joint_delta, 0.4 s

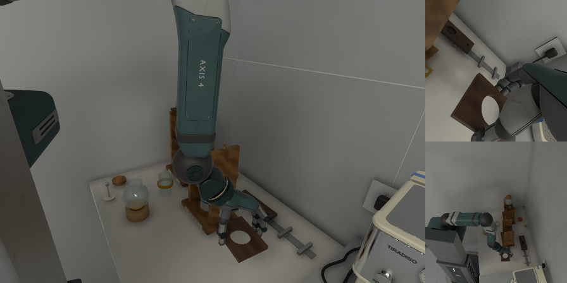R joints 95 62 121 -41 -13, 27 -451 116, -14 -2 -99, 9 -100 1, 76, tips 15 -1 125, 21 89 125, 4 92 125. Torso joints 808. Base. Camera -341 -252 540, 87 -28 -41, -29 -96 4

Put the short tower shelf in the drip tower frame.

R542451673384504485t500513501i500490500m500495500 B500500500
